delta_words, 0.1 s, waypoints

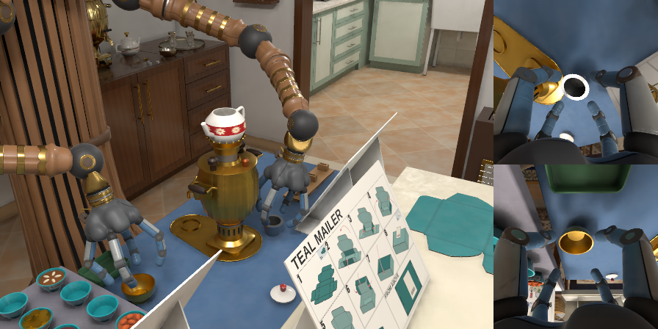R -287 718 889, 31 93 -20, 94 -27 22, 104, tips 0 -62 179, 62 0 179, 0 62 179, -62 0 179. L 67 738 1154, -26 97 -3, 52 16 84, 80, tips 0 50 179, 50 0 179, 0 -50 179, -50 0 179. Base. Camera 1504, -1 45 89, 100 2 0

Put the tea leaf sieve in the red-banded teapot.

R right 0 tipaway 0 close 1t500500500i500500500m500500500r500500500 L left 6 down 25 ccw 1 open 1t500500500i500500500m500500500r501500500 B500500500
